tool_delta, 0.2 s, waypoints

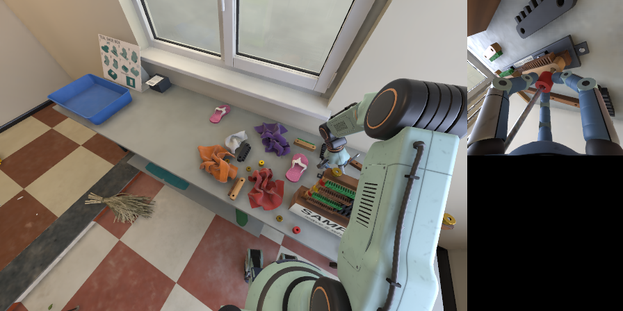R 489 673 354, 45 86 -25, 5 26 96, 25, tips 0 -21 146, 18 10 145, -17 10 146. Base. Camera 774, 0 84 55, 100 0 0

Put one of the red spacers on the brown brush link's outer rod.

R509505517499500500485t500505498i494497498m507496497 B500500500
